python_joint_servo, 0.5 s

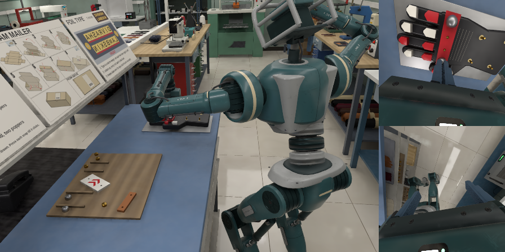R joints 149 66 -107 112 -53 115 -130, 312 -310 321, 0 0 -100, 0 -100 0, 110. L joints 71 52 -61 93 78 -104 2, 493 303 72, -1 1 -100, -56 -83 0, 3. Torso joints 317. Base. Camera -787 800 646, 82 -38 -43, -44 -90 -5
right.servo_j([2.592, 1.156, -1.866, 1.947, -0.932, 2.010, -2.264])
right.gripper.move(0.110)
left.servo_j([1.236, 0.900, -1.072, 1.616, 1.369, -1.815, 0.040])
left.gripper.move(0.003)
torso.move(0.317)
base.move(0.000, 0.000, 0.000)

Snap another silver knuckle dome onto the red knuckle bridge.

right.servo_j([2.589, 1.150, -1.867, 1.942, -0.932, 2.008, -2.265])
left.servo_j([1.213, 0.897, -1.079, 1.606, 1.354, -1.791, 0.031])
left.gripper.move(0.007)
